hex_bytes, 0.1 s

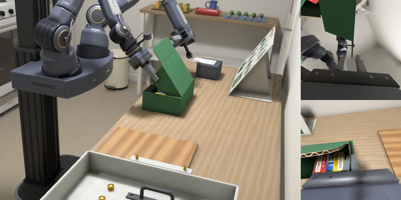R 49 500 1367, 67 71 -22, -33 1 -94, 2. L 113 408 1595, -42 -14 -89, 73 -64 -24, 30. Base. Camera 644, 2 40 92, 100 -6 0

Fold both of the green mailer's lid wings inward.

800800800800800800FFC81B80784E800800800BA4800800800
